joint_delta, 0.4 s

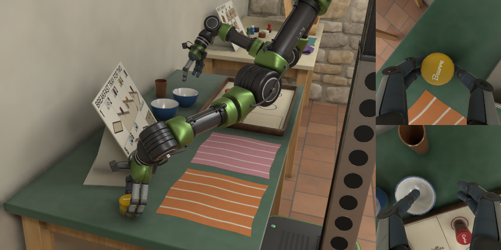R joints 2 12 98 36 -87 102, 605 -184 116, 25 -7 -97, -25 -97 0, 73, tips 0 -46 145, 12 45 147, -12 45 147. L joints 58 33 50 42 -87 61, 471 689 24, 20 16 -97, 62 -78 0, 46, tips 0 32 145, 12 -32 147, -12 -32 147. Torso joints 670. Base. Camera 29 1556 696, 29 -87 -41, -94 -33 4

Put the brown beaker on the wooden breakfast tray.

R482675240501582462501t500500500i500500500m500500500 L500499502500499501485t500488497i500511498m500511498 B500500500
